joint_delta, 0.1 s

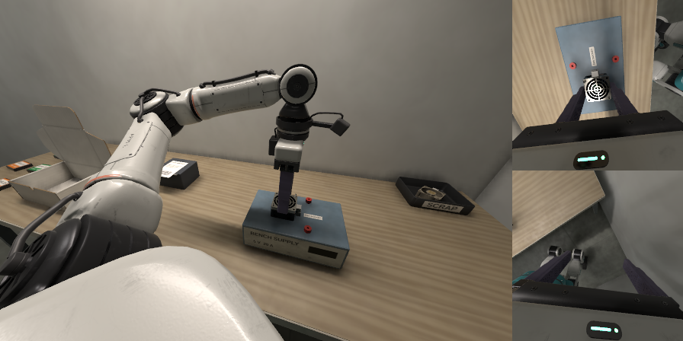R joints -15 142 39 82 -41 105 -155, 397 -314 306, 0 0 -100, 0 -100 0, 128. L joints 126 65 -103 114 111 -102 -2, 377 305 121, 0 0 -100, -79 -62 0, 59. Torso joints 206. Base. Head 54 30. Camera 123 74 400, 50 70 -50, 81 -58 0

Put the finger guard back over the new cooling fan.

R500500500499500500500500 L496502499503496503500494 B500500500
